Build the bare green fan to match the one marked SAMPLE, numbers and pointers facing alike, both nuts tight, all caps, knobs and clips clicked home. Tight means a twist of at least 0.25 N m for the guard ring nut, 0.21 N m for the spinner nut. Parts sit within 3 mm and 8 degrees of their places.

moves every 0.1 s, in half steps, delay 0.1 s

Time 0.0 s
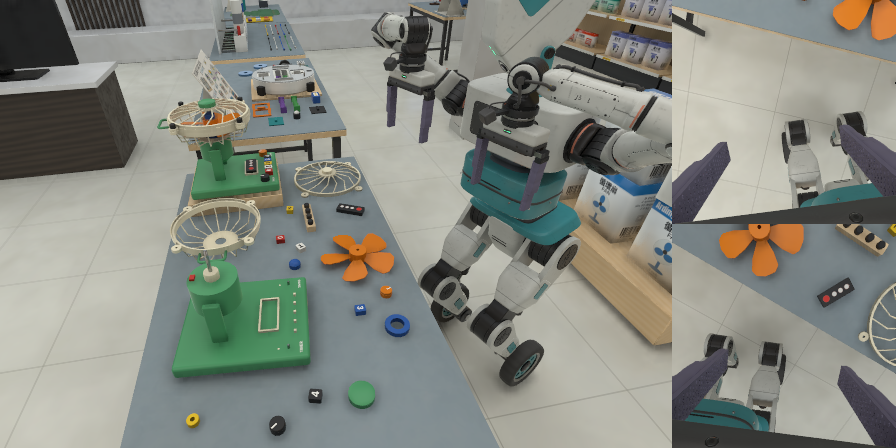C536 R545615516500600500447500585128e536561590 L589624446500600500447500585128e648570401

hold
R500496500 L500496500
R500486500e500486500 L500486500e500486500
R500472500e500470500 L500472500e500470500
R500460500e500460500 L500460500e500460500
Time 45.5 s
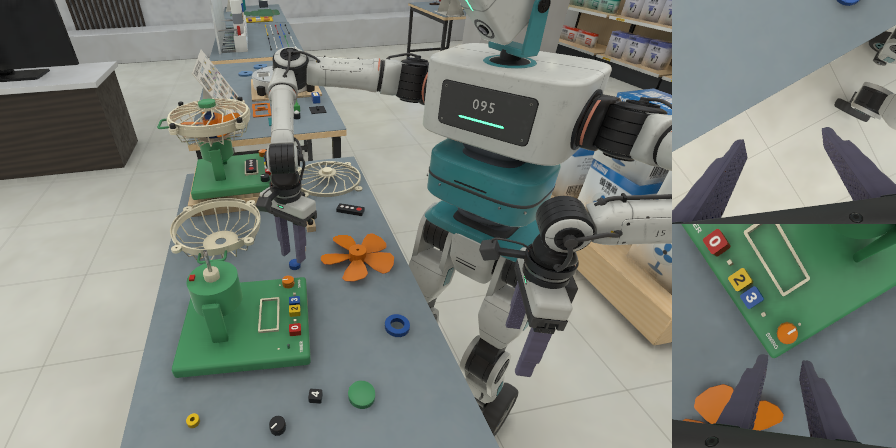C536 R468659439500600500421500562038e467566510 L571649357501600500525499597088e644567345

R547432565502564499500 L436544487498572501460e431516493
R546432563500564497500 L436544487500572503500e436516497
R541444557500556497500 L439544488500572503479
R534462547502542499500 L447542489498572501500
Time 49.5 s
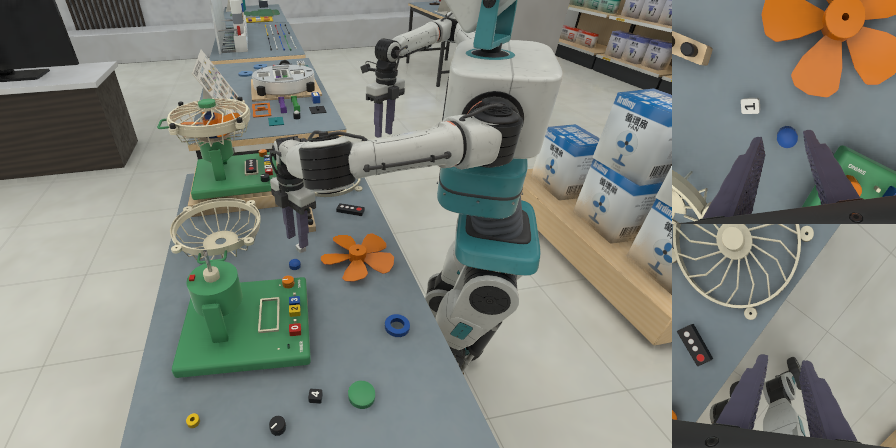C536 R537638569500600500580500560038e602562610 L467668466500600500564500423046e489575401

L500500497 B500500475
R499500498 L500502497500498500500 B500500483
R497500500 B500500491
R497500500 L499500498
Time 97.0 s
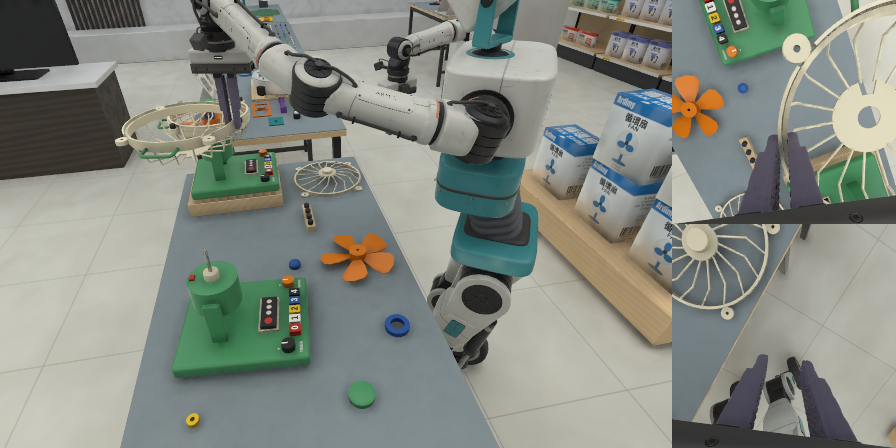C536 R544638573500600500584500554038e609563610 L434591471499600500401499511010e486555425

L497516374499552498500e523488386
L498516375500552500500e531490393
L497518374500552500500e532504405
L496518372498552501500e528512420
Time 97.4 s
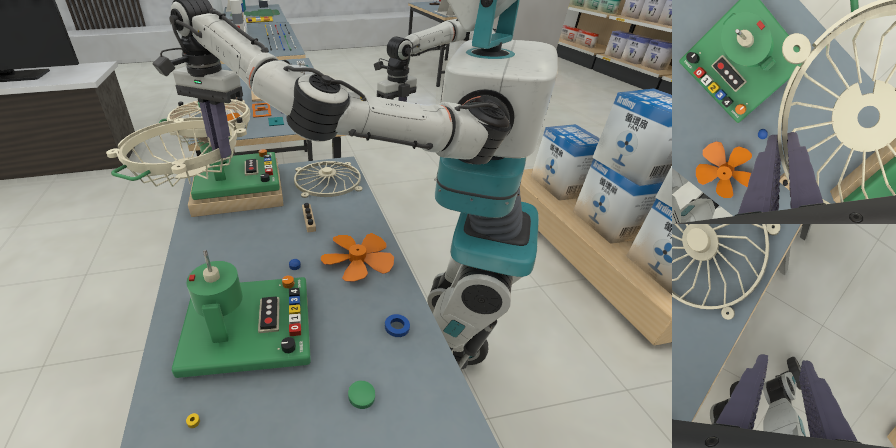C536 R544638573500600500584500554038e609562610 L433595439500600500416500554010e491554395

L496516372498552501500
L497514374498552501500
L494516373498552501500
L494518373498554501500
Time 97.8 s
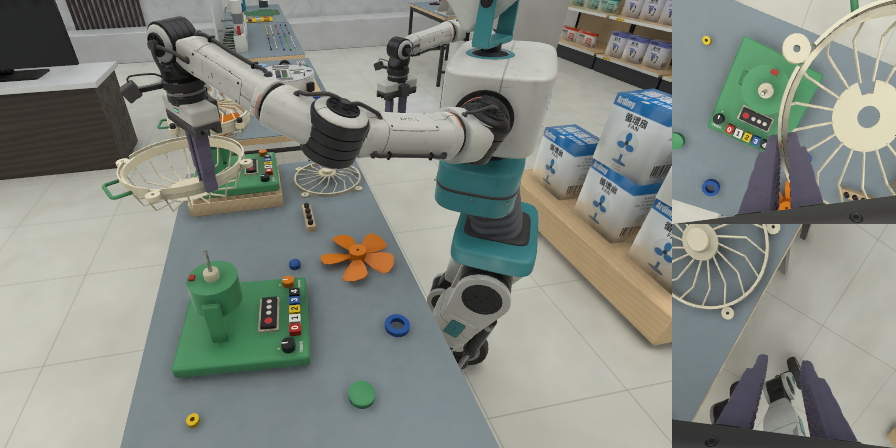C536 R544638573500600500584500554038e609563610 L433599411500600500444500583010e498559380

L497518374498554501500
L496518376498550501500e527506466
L497522388501540502500
L496526406501528502500
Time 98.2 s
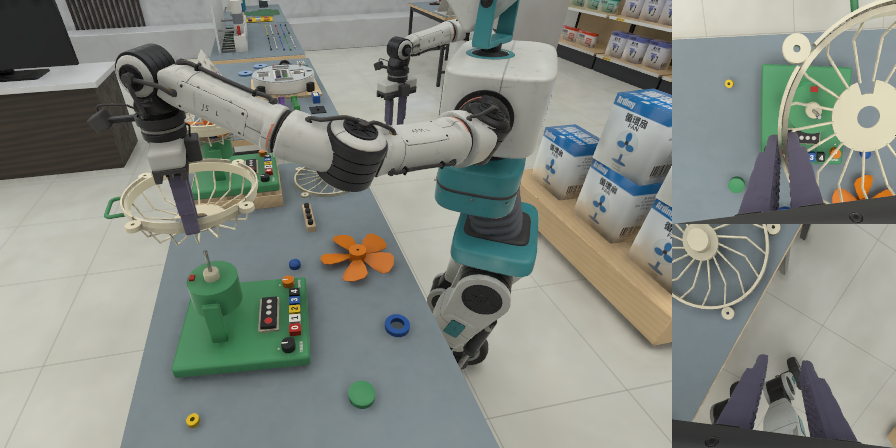C536 R544638573500600500584500554038e609563610 L432604383500600500480500598010e503561373

L496530444498516501500
L497528482
L500516503
L500504503
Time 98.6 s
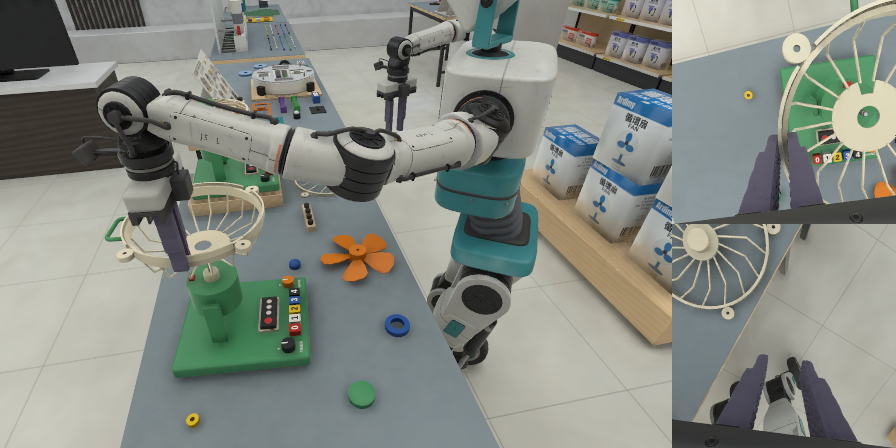C536 R544638573500600500584500554038e609563610 L431610373500600499490501599010e504563371

L500500500503500500500
hold
L501502502
L501524502506500501500
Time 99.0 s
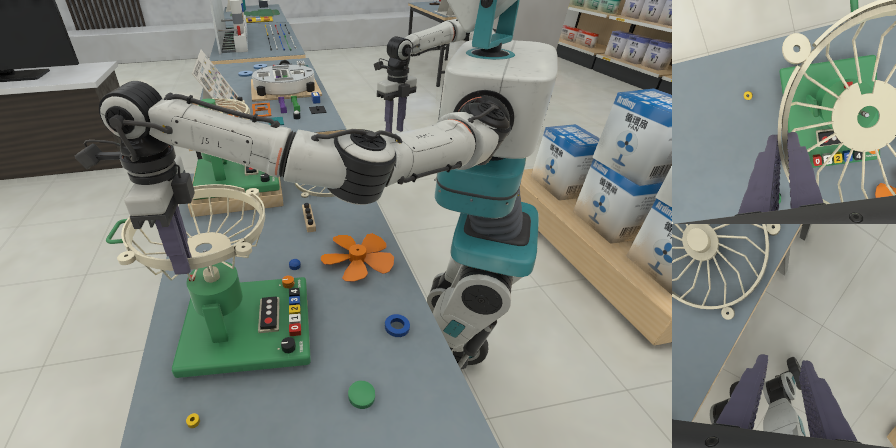C536 R544638573500600500584500554038e609563610 L431610373500600500490500599010e504563371

L501552502508500501500
L500566500
L500564500
L501548502
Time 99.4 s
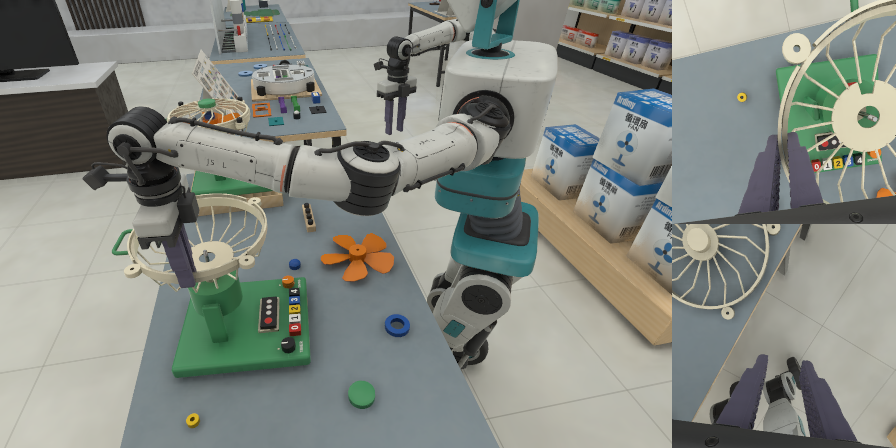C536 R544638573500600500584500554038e609563610 L431622373499600503490497599010e506569368

L501530502
L500520500
L500518500
L500516500
